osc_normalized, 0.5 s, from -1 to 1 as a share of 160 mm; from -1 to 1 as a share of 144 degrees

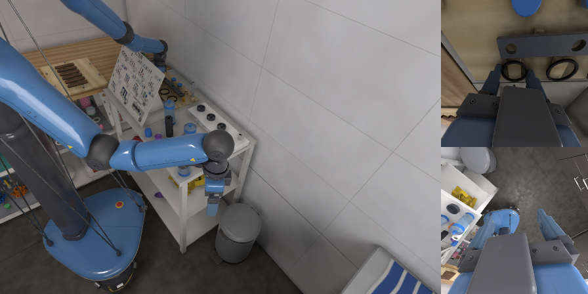R 591 -300 270, 0 0 -100, 0 -100 0, 94. L 288 655 31, -16 -7 -98, 38 -93 0, 54. Base. Camera 534 -723 931, 10 69 -72, 99 -4 11

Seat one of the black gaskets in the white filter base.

[0.000, 0.000, 0.000, 0.000, 0.000, 0.000, -1.00, 0.001, 0.001, 0.085, 0.000, 0.000, 0.000, -0.15, 0.000, 0.000, 0.000]
